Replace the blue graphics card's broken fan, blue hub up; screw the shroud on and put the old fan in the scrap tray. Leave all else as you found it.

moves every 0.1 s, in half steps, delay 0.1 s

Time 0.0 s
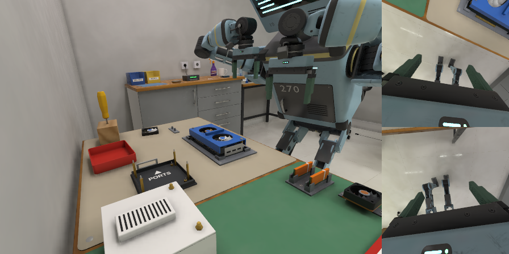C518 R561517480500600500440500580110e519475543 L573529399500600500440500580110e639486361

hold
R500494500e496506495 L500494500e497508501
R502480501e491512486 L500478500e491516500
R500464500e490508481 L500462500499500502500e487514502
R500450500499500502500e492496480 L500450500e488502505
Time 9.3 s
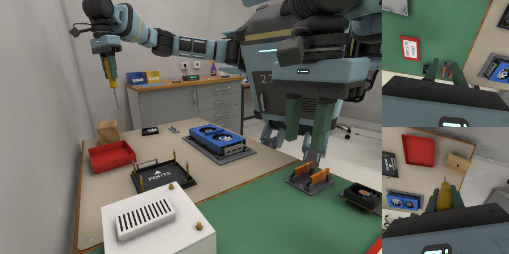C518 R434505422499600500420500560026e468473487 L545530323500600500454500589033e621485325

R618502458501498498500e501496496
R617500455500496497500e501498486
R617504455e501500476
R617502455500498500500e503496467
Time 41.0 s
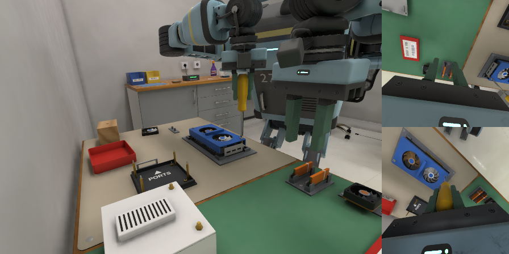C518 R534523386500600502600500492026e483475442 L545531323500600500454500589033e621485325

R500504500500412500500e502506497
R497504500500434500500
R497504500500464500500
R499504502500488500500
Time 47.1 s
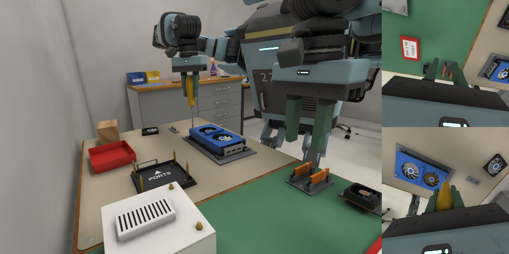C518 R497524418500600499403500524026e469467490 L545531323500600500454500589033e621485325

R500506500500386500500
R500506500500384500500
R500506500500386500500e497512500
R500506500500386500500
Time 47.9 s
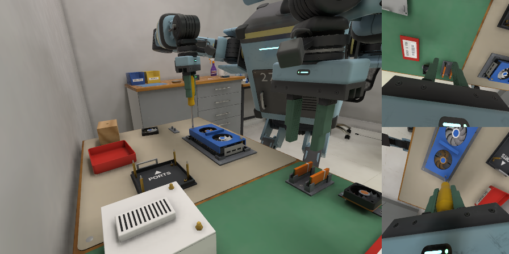C518 R498524418501600500474500403026e469469489 L545531323500600500454500589033e622484325

R500506500500386500500
R500506500500386500500
R500506500500386500500e498508499
R500506500498386499500
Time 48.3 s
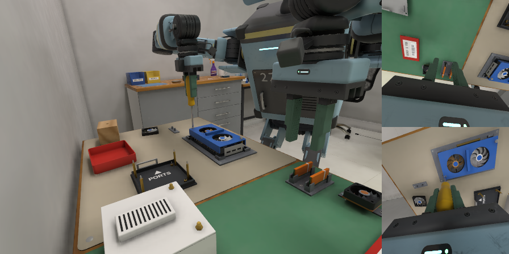C518 R498524419501600501562501422026e468472488 L545531323500600500454500589033e621485325

R500506500498386499500
R500506500500390500500e498510499
R498506499500408500500
R498506499498432499500
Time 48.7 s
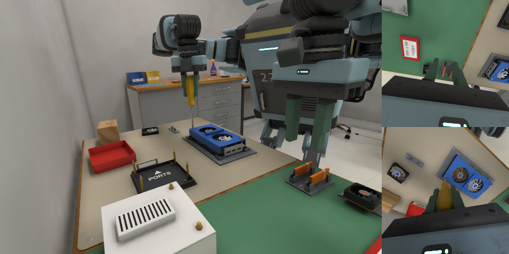C518 R498524419499600502599501490026e468473488 L545530323500600500454500589033e622484325

R500506500498462499500
hold
R501506498
hold
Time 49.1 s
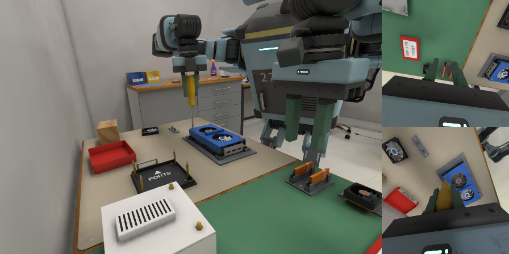C518 R497524419499600501599501513026e468474488 L545531323500600500454500589033e621485325

R500504497
R501498498500506497500
R501490498501516498500e500490503
R500488500500532500500e502484504
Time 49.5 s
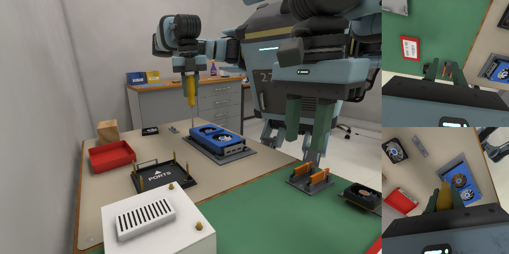C518 R497524419500600502600500510026e468473488 L545531323500600500454500589033e622484325

R499494502500554500500
R499500502500582500500
R497500500500604500500
R500500500500612500500e502490504
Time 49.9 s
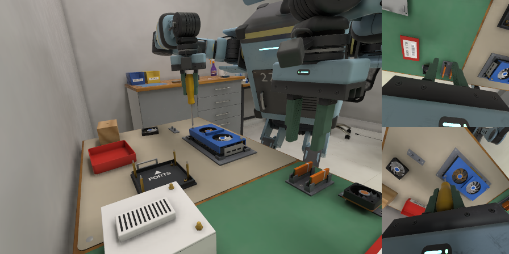C518 R497523419501600502593500463026e468472488 L545531323500600500454500589033e622484325

R502498501500616500500
R502498501500616500500
R500500500500616500500e502490504
R500500500500616500500
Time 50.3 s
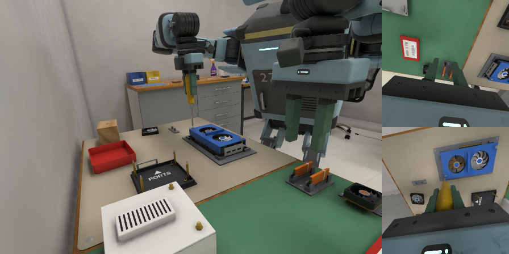C518 R497523419502600500533500406026e469470490 L545531323500600500454500589033e622484325

R500498500500616500500
R500500500500616500500e502490504
R501500498500618500500
R501500498500618500500e503488500
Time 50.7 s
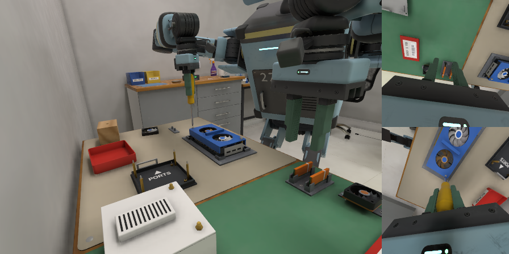C518 R497523419501600499451500413026e469468490 L545531323500600500454500589033e622484325

R500500500500618500500
R500498500500616500500e504486498
R500500500500616500500
R500500500500616500500
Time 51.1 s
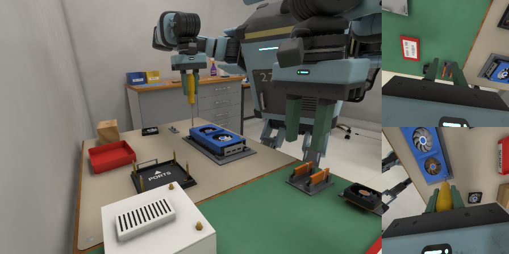C518 R497523419500600498404500470026e469466490 L545531323500600500454500589033e622484325

R498500499500616500500e503486500
R498500499500616500500
R500498500498618499500
R500500500498618499500e505486497
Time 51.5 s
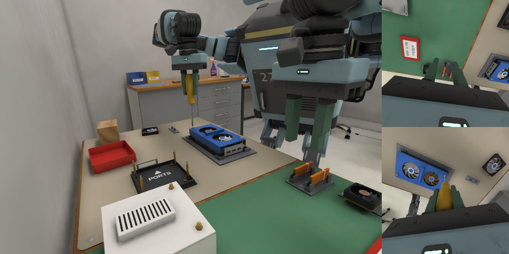C518 R497523419499600499421500561026e470463490 L545531323500600500454500589033e622484325

R500500500500614500500
R500500500500594500500
R500500500500568500500
R500506500500538500500
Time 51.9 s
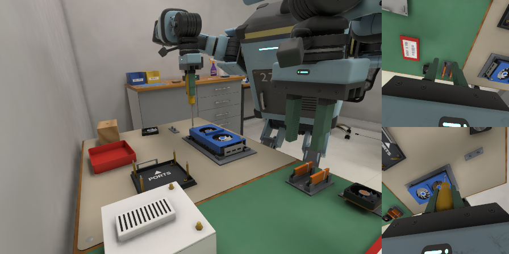C518 R497523419498600500484500599026e471461490 L545531323500600500454500589033e622484325

R500512500500508500500
R500512500500476500500
R500504500500448500500e499504502
R500504500500418500500
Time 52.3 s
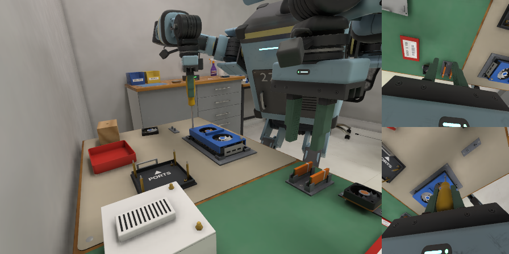C518 R497524419499600500483500599026e470462489 L545531323500600500454500589033e622484325

R500504500500392500500e498510503
R500504500500382500500
R500504500500378500500e498510503
R500504500500378500500
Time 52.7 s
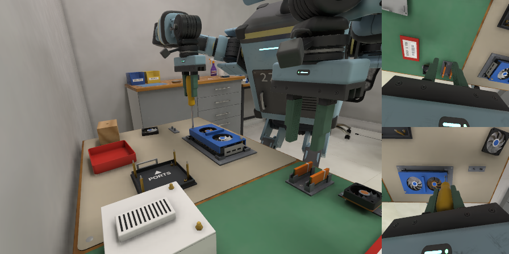C518 R497524418499600499419500559026e470464490 L545531323500600500454500589033e622484325

R499504502500378500500
R499504502500378500500e498510503
R499504502500380500500
R502504501502380501500
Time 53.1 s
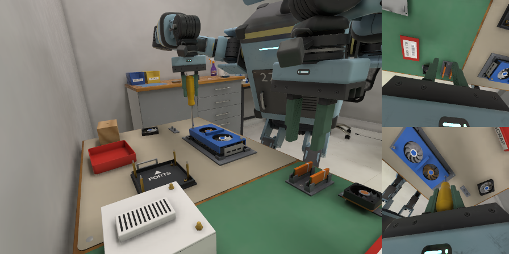C518 R497524419501600498403500475026e469467491 L545531323500600500454500589033e622484325

R500504500502378501500e498508496
R499504502502378501500
R499504502500378500500
R499504502500380500500e497510500
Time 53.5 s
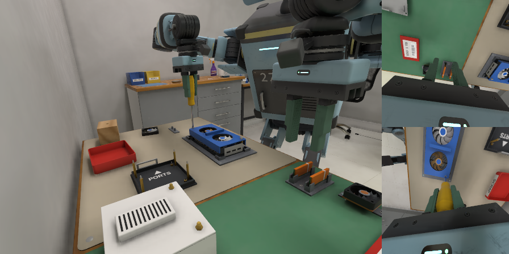C518 R498524419501600499448500415026e469468490 L545531323500600500454500589033e621485325

R499504502500380500500
R499504502500380500500
R499504502502380501500e498508496
R497504500500378500500
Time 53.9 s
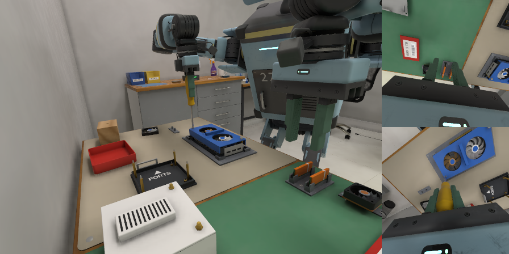C518 R497524419502600500532500405026e468471490 L545531323500600500454500589033e622484325

R497504500500378500500e501504493
R500504500499378502500
R500504500499382502500
R500504500500404500500e500504497
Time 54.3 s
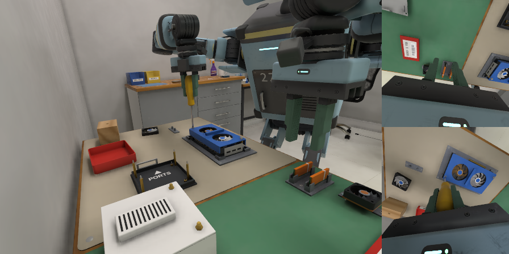C518 R497524419500600501597500475026e468472488 L545531323500600500454500589033e621484325

R498504499500428500500
R500504500500460500500
hold
R500504500500496500500
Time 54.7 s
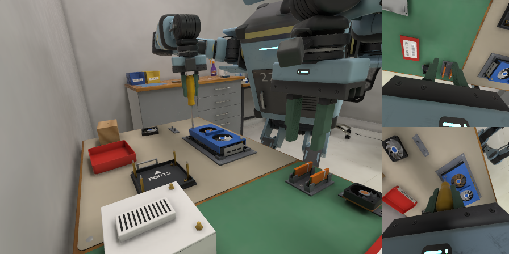C518 R497524419500600502598500518026e468472488 L545531323500600500454500589033e622484325

hold
hold
R500496500500506500500
R500490500500516500500
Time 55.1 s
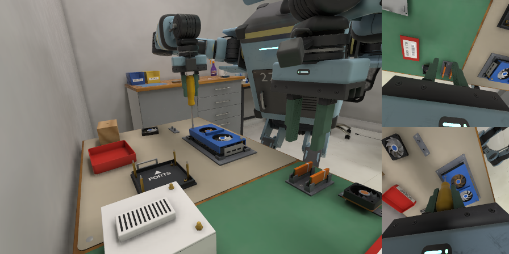C518 R497524419500600502598500518026e468472488 L545531323500600500454500589033e622484325

R500490500500534500500
R500494500500554500500
R500498500500582500500
R500500500500604500500e502490504
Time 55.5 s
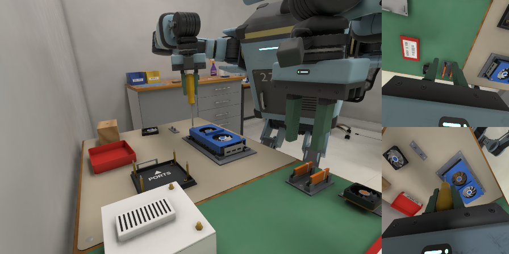C518 R497522419500600502599500487026e468472488 L545531323500600500454500589033e622484325

R500500500500614500500
R500498500500616500500
R500500500500618500500e502486507
R500500500500616500500
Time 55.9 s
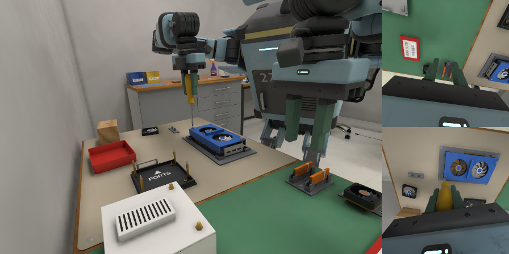C518 R497522419502600501557500418026e469469489 L545531323500600500454500589033e621485325

R502498501500618500500
R502500501500618500500
R500500500500616500500e502490504
R498500499500616500500
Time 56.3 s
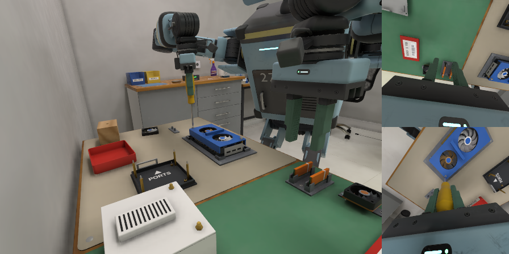C518 R498523419502600499475500403026e469468490 L545531323500600500454500589033e622484325

R500498500500616500500e503486502
R500500500500616500500
R500498500500618500500e503486502
R500500500500618500500
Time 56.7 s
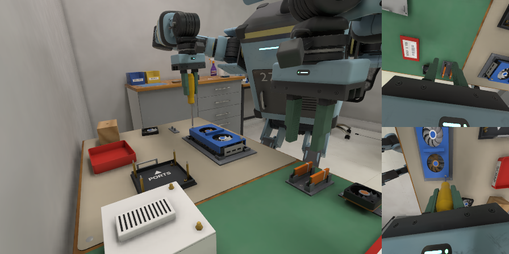C518 R497522419500600498410500456026e470465491 L545531323500600500454500589033e622484325

R501500498500616500500
R501500498500616500500e504486495
R500500500500616500500
R500498500498616499500e504484501
